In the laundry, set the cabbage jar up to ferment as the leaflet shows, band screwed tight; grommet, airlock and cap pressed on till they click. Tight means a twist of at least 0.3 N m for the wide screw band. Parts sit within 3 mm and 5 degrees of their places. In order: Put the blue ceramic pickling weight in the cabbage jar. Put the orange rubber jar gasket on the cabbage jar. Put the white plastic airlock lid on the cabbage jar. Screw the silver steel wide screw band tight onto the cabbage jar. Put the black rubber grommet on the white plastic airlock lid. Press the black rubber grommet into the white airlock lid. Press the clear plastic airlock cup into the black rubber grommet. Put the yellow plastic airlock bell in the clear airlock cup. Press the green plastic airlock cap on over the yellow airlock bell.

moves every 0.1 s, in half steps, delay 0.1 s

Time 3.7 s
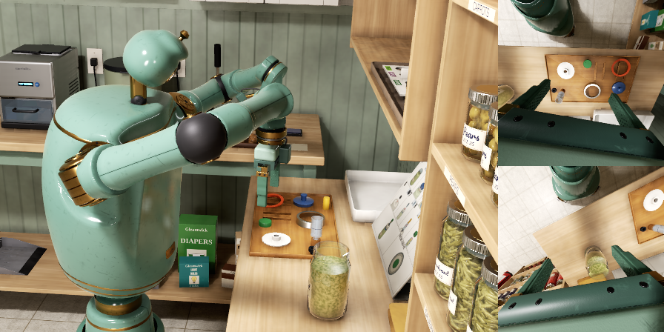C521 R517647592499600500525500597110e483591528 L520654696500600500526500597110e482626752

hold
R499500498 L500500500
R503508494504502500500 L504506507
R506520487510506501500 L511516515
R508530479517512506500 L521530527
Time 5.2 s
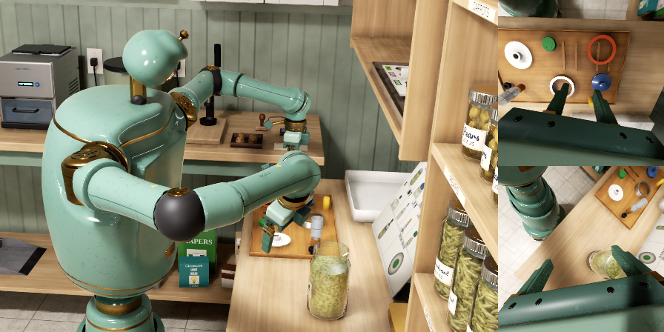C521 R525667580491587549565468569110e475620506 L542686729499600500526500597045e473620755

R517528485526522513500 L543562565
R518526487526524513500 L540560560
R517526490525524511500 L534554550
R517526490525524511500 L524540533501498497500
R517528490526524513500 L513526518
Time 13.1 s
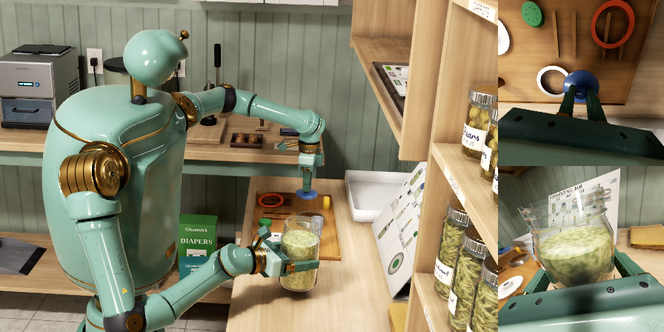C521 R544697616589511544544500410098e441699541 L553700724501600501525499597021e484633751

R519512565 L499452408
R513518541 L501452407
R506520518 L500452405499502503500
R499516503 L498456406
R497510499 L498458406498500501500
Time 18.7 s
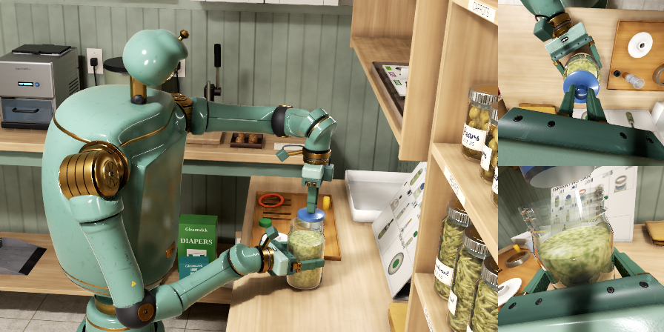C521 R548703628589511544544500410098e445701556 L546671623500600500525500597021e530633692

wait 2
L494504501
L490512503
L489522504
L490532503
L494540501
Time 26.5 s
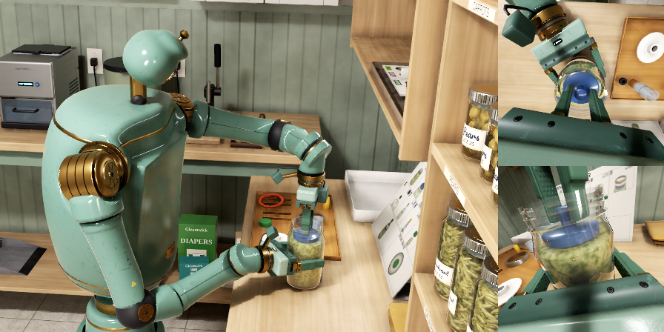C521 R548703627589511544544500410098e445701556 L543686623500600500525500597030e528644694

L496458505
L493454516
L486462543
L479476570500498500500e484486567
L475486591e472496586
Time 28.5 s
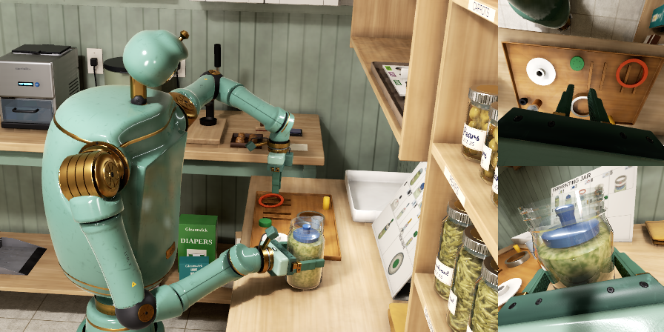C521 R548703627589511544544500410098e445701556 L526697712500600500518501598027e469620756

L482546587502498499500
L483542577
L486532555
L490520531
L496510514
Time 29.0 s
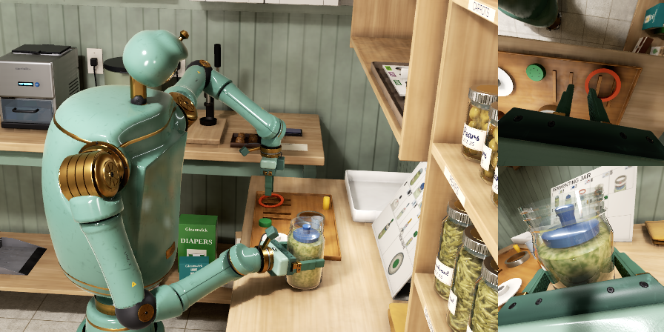C521 R548703627589511544544500410098e445701556 L522708731500600500517500598027e464616756

L498502504
hold
hold
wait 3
L502500499
hold
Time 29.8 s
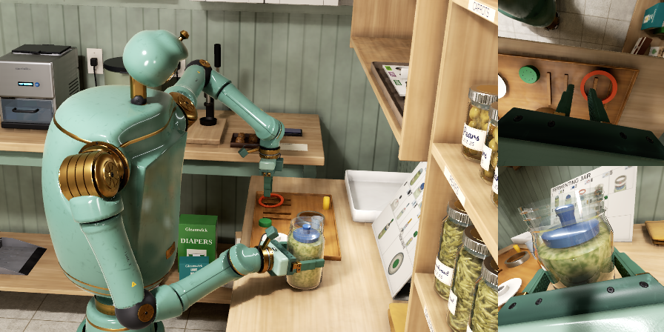C521 R548703627589511544544500410098e445701556 L522709733500600500517500598027e463615756

hold
L498498501
hold
L500500500500498500497
L501506502503496498500
L504514502504494495496
L506528503506490494500
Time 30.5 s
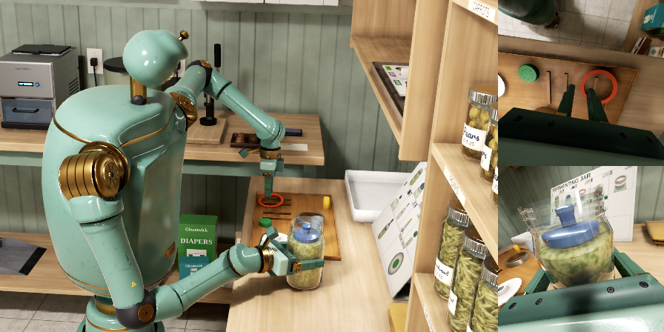C521 R548703627589511544544500410098e445701556 L522710733500600501516499599024e464616756

L509540504509488492500
L507542505508490493500
L503536505503496498500
L499526503
L500514500
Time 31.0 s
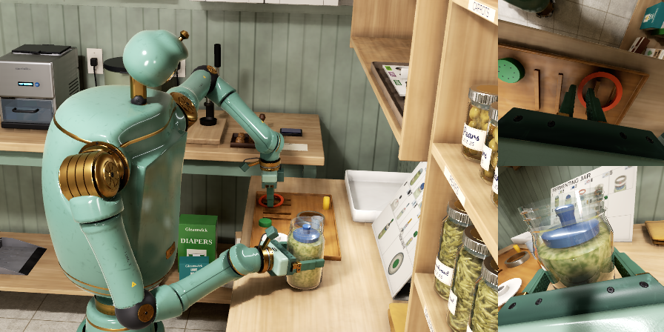C521 R548703627589511544544500410098e445701556 L524719734504600507508493599020e469620756

L500506500
hold
hold
L498498501500500500480
hold
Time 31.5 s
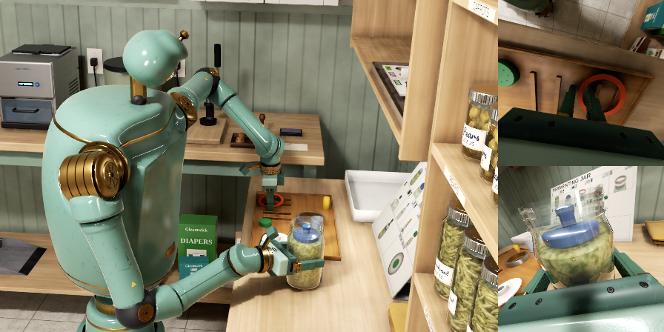C521 R548703627589511544544500410098e445701556 L524722734504600507508493599020e470621756

hold
hold
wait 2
L499486498
L499474494
L503462477498500501500
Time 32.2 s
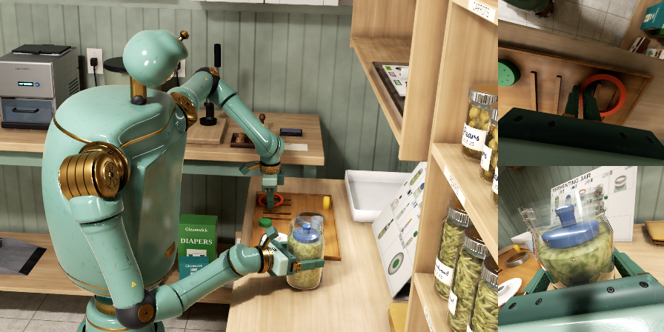C521 R548703627589511544544500410098e445701556 L524720734504600507508493599009e469620756

L509454456497500502500
L514448436497500502500
L517444423497500502500
L519442417497500502500
L520444414498500504500
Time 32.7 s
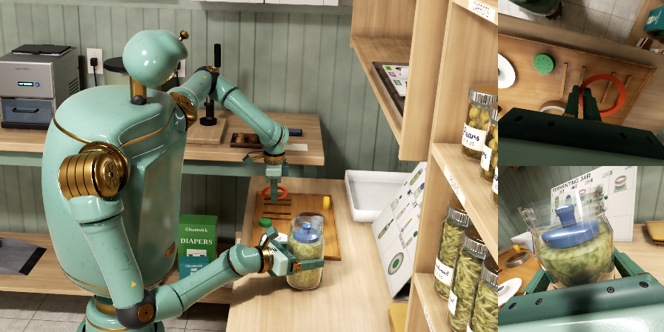C521 R548703627589511544544500410098e445701556 L528706719504600505508495600009e472622755

L521448413
L521450413498502501500
L520452412497502502500
L519456410e572540465
L520458407e581536453
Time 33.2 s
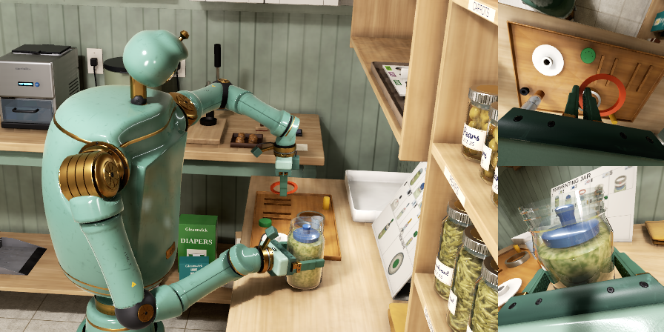C521 R548703627589511544544500410098e444701556 L534692695502600502509497600009e488633749

L520460407498500501500e582528445
L519464406e582518438
L517466407498500501500
L515468403498500501500
L514472401498500501500
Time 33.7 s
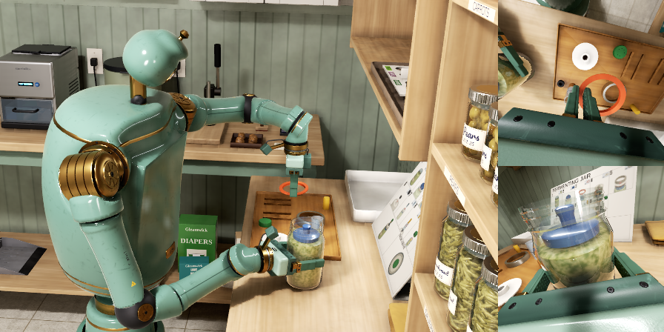C521 R548703627589511544544500410098e444701556 L539683672501600502509498600009e506637736

L514474401498500501500
L512476402
L509480400
L508484398497500499500e544494412
L505490397496500500500e536500407
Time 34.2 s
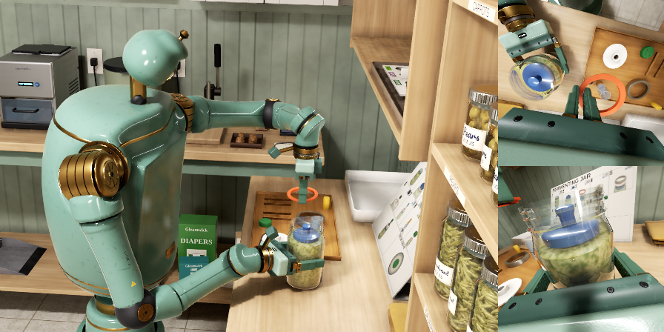C521 R548703627589511544544500410098e444701556 L542676645500600502509498600009e523634714

L503494399e528500409
L500498405e521500413
L498502418e514504425
L498504441
L496506465
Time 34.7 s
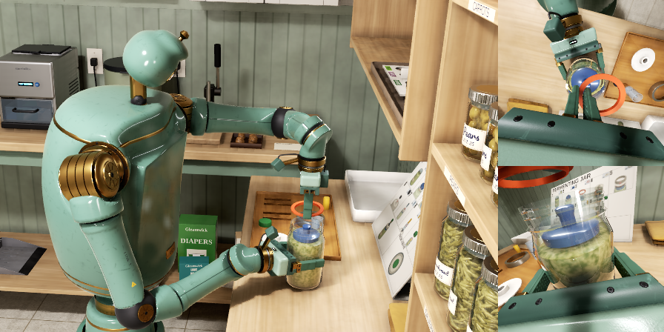C521 R548703627589511544544500410098e445701556 L543675619500600501508499600009e530634689

L496504486498500501500
hold
L500500500
hold
hold
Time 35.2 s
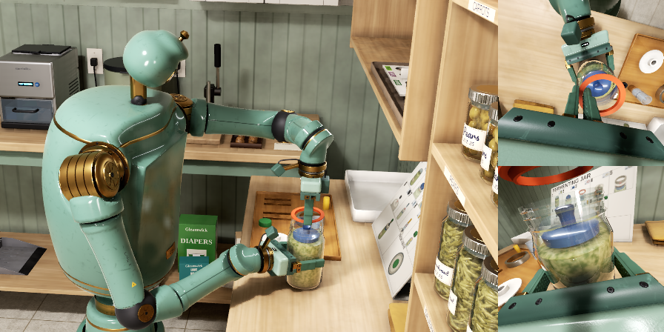C521 R548703627589511544544500410098e445701556 L542676614500600500508500600009e531634685

hold
L498502501495500503500
L499508503492500507500
L499514503491500508500
L500520500492500507500
L499518498
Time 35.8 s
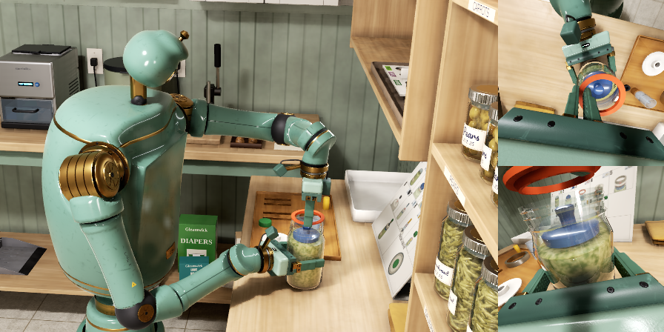C521 R548703627589511544544500410098e445701556 L542678614496600495508505600009e530637687

L497514499
hold
L498502501
hold
hold
L500500500500500500513
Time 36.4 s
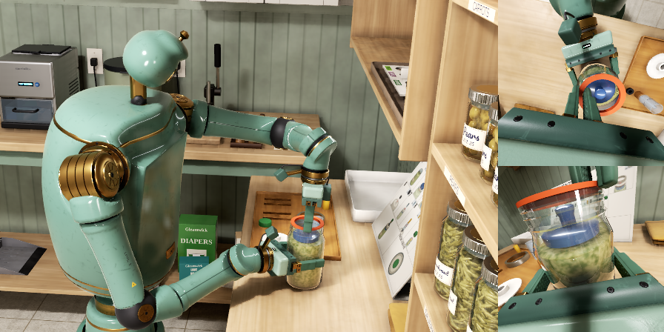C521 R548703627589511544544500410098e445701556 L542681614494600494508506599009e530640687

hold
hold
L498498501
L498492501501500497500
L499482503508500493500
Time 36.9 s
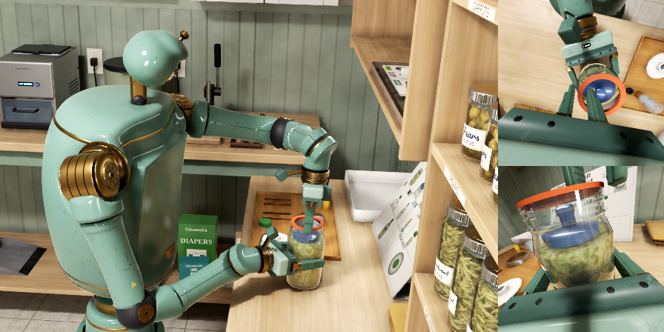C521 R548703627589511544544500410098e445701556 L542681614494600494508506599022e530640687

L499474510509500492500
L497468523508500493500
L494468545504500495503e496480537
L486474571
L480486588500500500510
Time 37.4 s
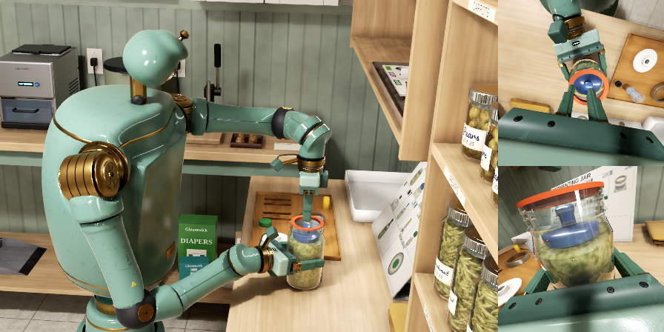C521 R548703627589511544544500410098e445701556 L542674621500600500509500600025e530634690

L477500595
L474512594501500502508
L473524592e461522588
L472536591501500502507
L473546588
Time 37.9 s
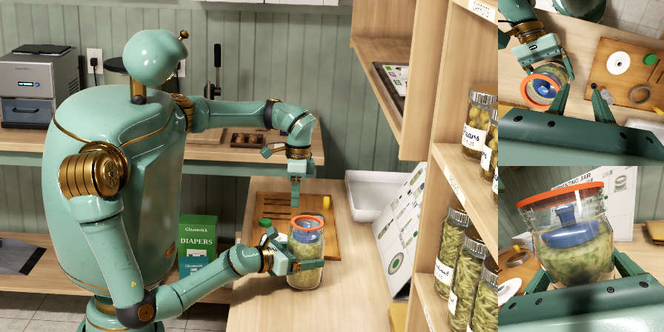C521 R548703627589511544544500410098e445701556 L536677646500600499508500600049e522635715

L474554582
L475562577
L477568571
L480572565502500499500
L482572557
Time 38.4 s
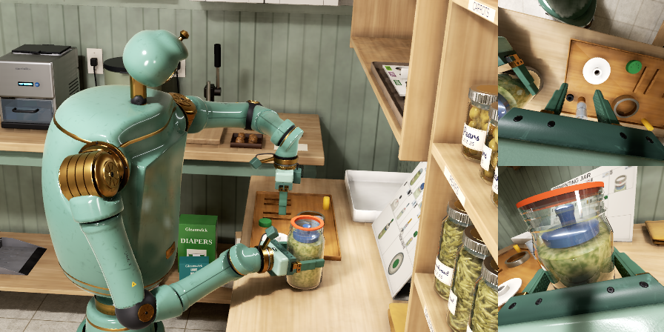C521 R548703627589511544544500410098e445701556 L530693667500600500508500600049e506642735

L484566549
L489554537
L494538522
L496520509
L498508504
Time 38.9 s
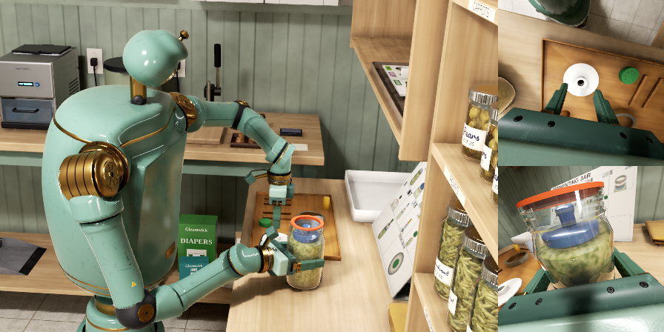C521 R548703627589511544544500410098e445701556 L527708677500600500508500600049e496644743

hold
hold
hold
hold
L499510498
L501524497
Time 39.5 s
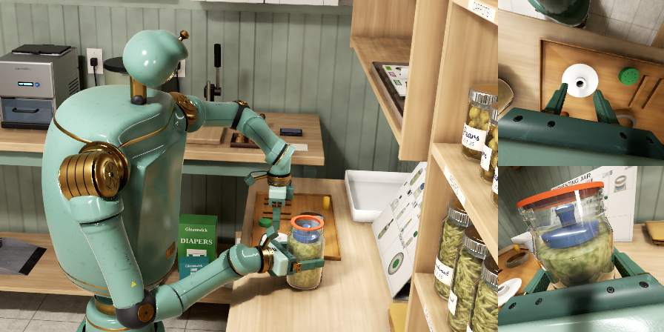C521 R548703627589511544544500410098e445701556 L527709677500600500508500600049e495644743

L502538499
L502546499
L500536500
L500524500
hold
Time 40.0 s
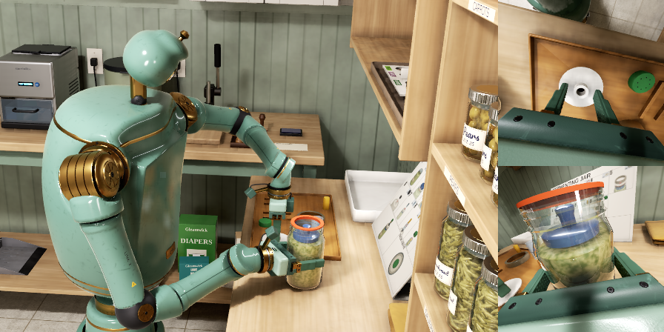C521 R548703627589511544544500410098e445701556 L527719677500600500508500600049e496649741

L498502501
hold
L498498501500500500460
L500498500500500500460
L500498500500500500460
L498500501500500500490
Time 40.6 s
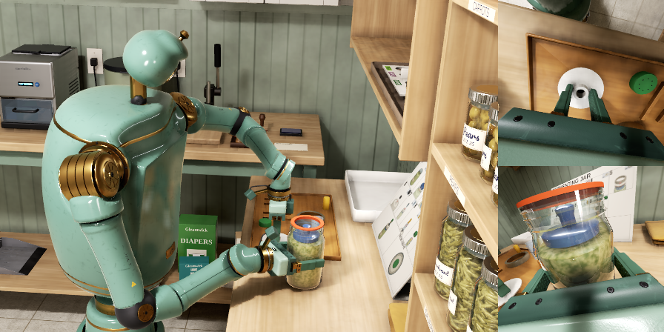C521 R548703627589511544544500410098e445701556 L527720677500600500508500600026e496649741

L498500501500500500490
L498500501500500500490
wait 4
L499486498
L500470496
L505448485500496500500
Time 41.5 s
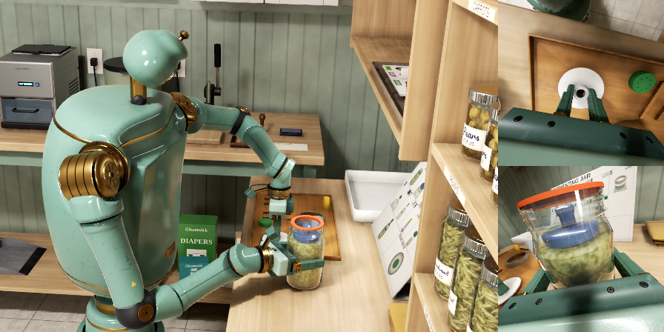C521 R548703627589511544544500410098e445701556 L527718677500600500508500600026e496649741

L512428472500490500500
L515416459500486500500
L516412451500482500500
L517412446501480502500
L518414443501480502500
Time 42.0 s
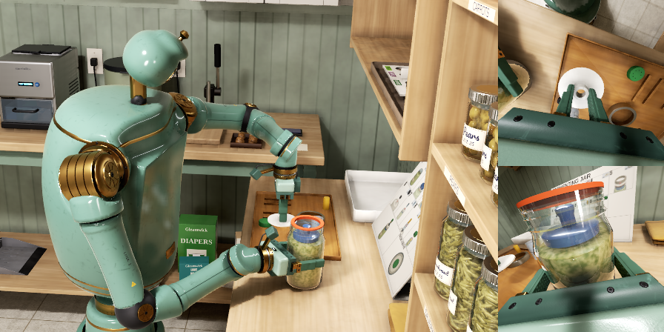C521 R548703627589510544544500410098e444701556 L531697667500600500496500600026e503645737

L519416438500478500500
L518420432498478501500
L519428426498478501500
L521436421500478500500
L523448412500478500500e547466414
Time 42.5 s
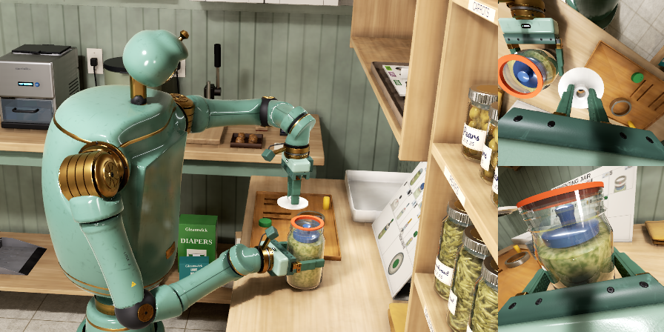C521 R548703627589510544544500410098e444701556 L537676649500600500476500597026e519634721

L524464407499478498500e541476411
L523486408499478498500e533488414
L520506419497482499500
L514516445497490499500
L508520470
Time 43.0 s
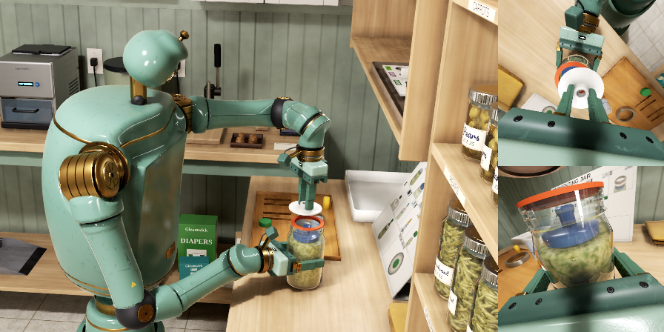C521 R548703627589510544544500410098e444701556 L542671625499600501458499591026e529628698

L502514487
L500504496
hold
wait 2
L499504503
L499510503
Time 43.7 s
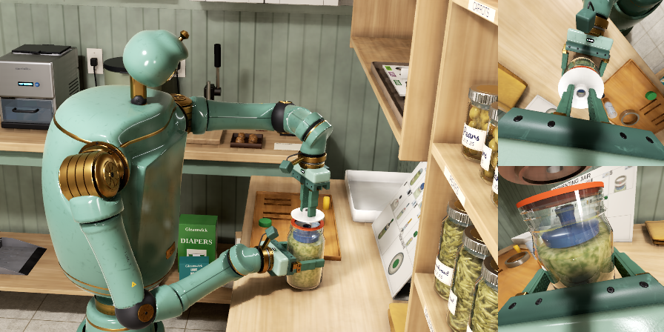C521 R548703627589511544544500410098e445701556 L543673623500600500458500591026e530630694

L499516503
L499518503
L498516501
L498510501
hold
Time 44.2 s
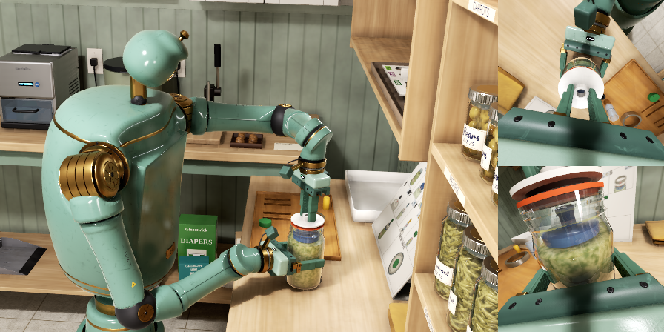C521 R548703627589511544544500410098e445701556 L543678623500600500458500591026e529633695

L500500500
hold
hold
L498498501500500500518
hold
hold
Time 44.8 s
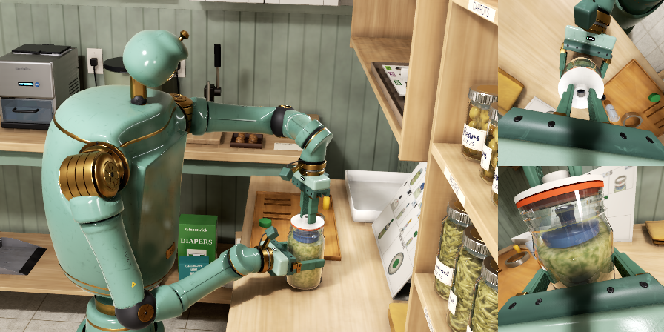C521 R548703627589511544544500410098e445701556 L543678623500600500458500591031e529634695

hold
L497496499
L497486499
L499474503
L504464514
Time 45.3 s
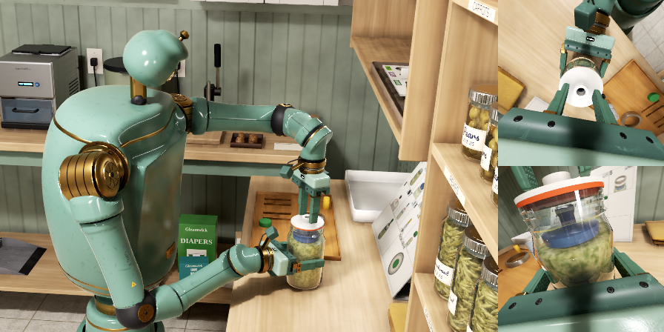C521 R548703627589511544544500410098e445701556 L543676623500600500458500591044e529633695

L512462532500498500510
L521474560e488492547
L531490584500498500523e480508565
L531510597e473516573
L528524599500496500514e469522574
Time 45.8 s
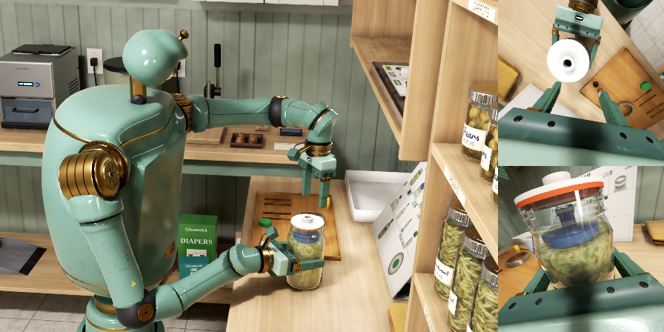C521 R548703627589511544544500410098e444701556 L549670638500600500456500590072e527629705

L524534597e463530572
L520540597502498499513
L517544597502496499500
L512548595502496499510
L509552594
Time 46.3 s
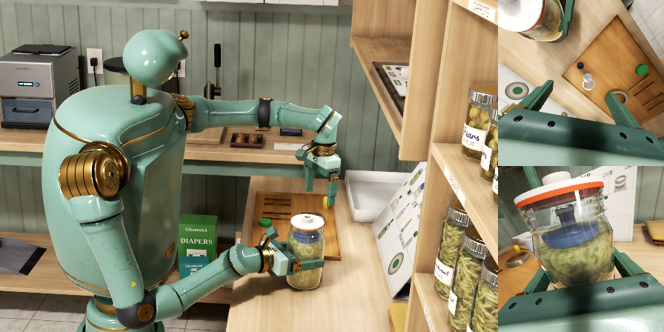C521 R548703627589511544544500410098e445701556 L556681665500600500454500589109e517636724

L506552594502498499500
L503554593501496497500
L501554592499496498500
L498554592500496500500
L494554589
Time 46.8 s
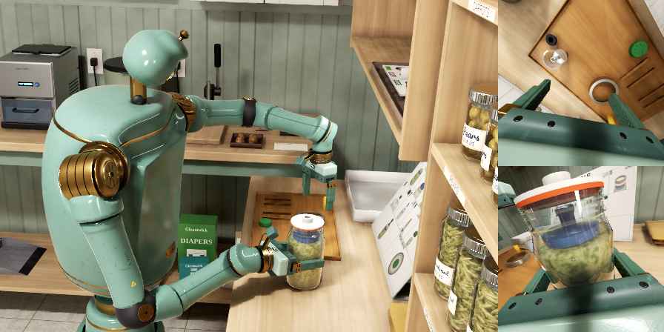C521 R548703627589511544544500410098e445701556 L557696690500600499452500587109e503640738

L491552584502498499500
L489548576
L491534552
L493522532
L496510514
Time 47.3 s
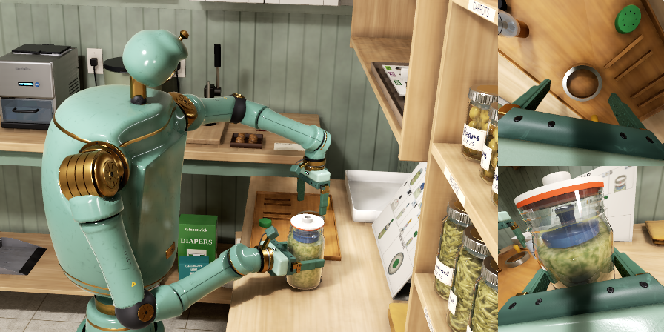C521 R548703627589511544544500410098e445701556 L555709709500600500451500587109e493640745

hold
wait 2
L500498500499498498500
hold
L498500501500500500500
L497500499
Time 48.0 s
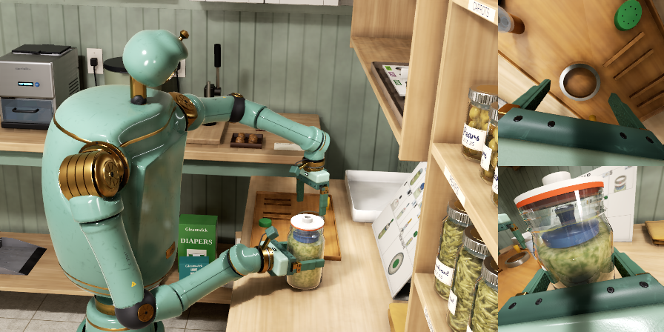C521 R548703627589511544544500410098e444701556 L555710710500600500450500586109e492639746

hold
L500502500500494500500
L500506500500488500500
L499512498500480500500
L501516497500474500500
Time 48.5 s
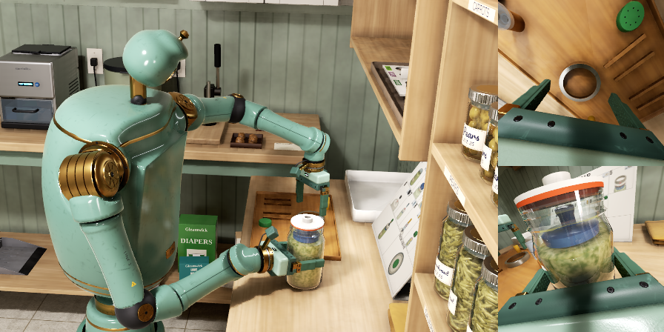C521 R548703627589511544544500410098e445701556 L555711710500600500446500584109e492640746

L501520497500472500500
L502522499500476500500
L500528500500484500500
L500532500
L500526500
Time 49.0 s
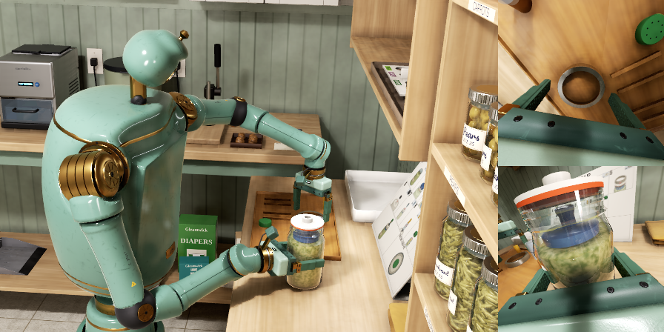C521 R548703627589511544544500410098e444701556 L555717709499600500429500571109e494642745

L500516500
hold
L498500501
hold
L498500501500500500494
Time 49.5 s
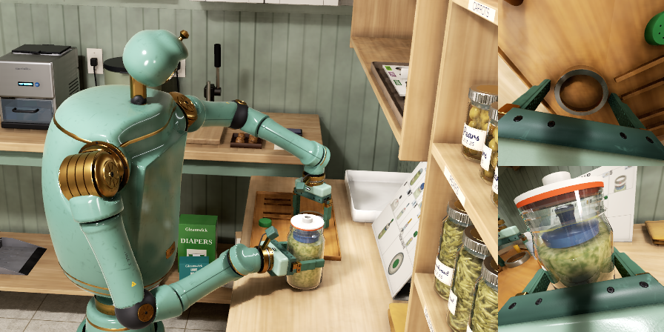C521 R548703627589511544544500410098e445701556 L555721709500600500429500571109e494644744

hold
hold
L499498498499500498494
hold
L498498501500500500494
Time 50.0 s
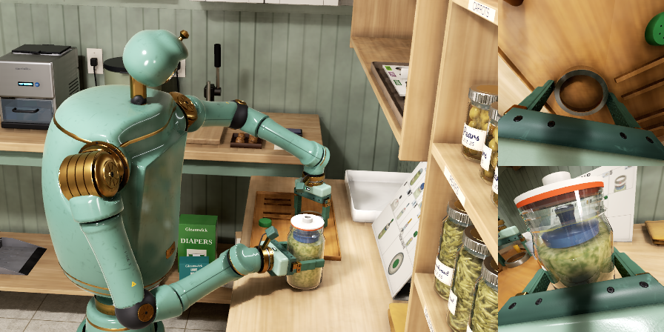C521 R548703627589511544544500410098e445701556 L555721709500600500429500571097e494644744

hold
L500498500500500500494
hold
L500498500500500500494
hold
hold
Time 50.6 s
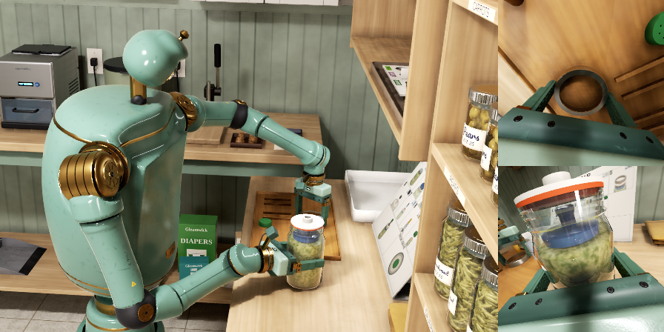C521 R548703627589511544544500410098e445701556 L555721709500600500429500571090e494644744

L497486499
L497470495
L500452477500504500500
L504436456500506500500
L504428435500508500500
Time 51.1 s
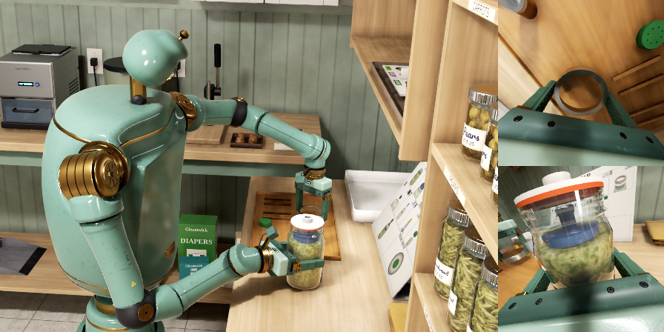C521 R548703627589511544544500410098e445701556 L555713706500600500430500572090e494642744

L501428426501508502500
L496430419499508503500
L495432417498510501500
L492434414500510500500
L488436412501508502500
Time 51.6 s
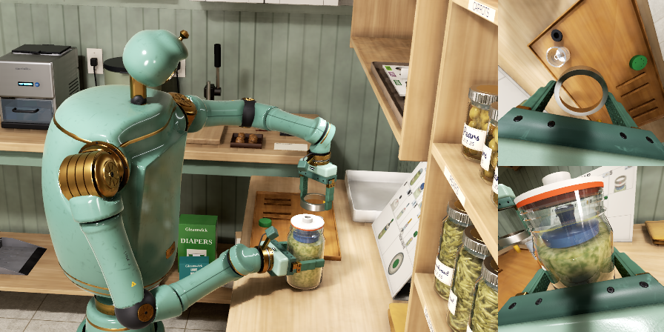C521 R548703627589510544544500410098e444701556 L555694685500600500436500577090e503641738

L487440410499508503500
L486442409498508501500
L484448410500508500500
L480450407500508500500
L478452404498508501500
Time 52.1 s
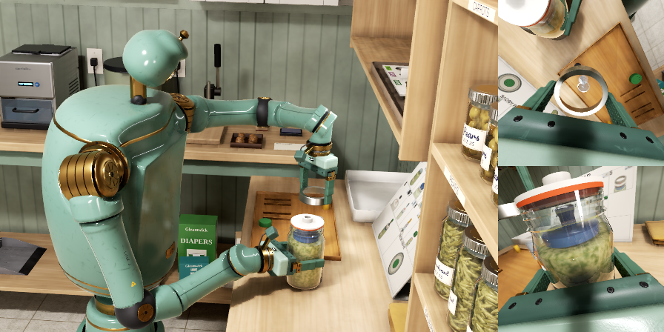C521 R548703627589510544544500410098e444701556 L552678660500600501442500582090e516636725

L478458404498508501500
L476466400498508501500e540480421
L475476401500508500500
L475492406500506500500e526478425
L479506417497504499500e518488436
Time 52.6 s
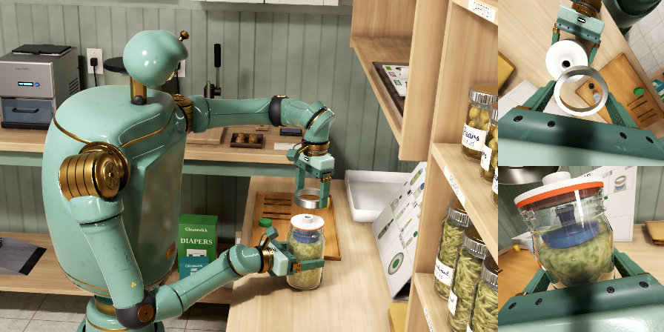C521 R548703627589510544544500410098e444701556 L546670633500600501448499586090e527629705

L487518445497504499500
L494522474
L498514492
hold
hold
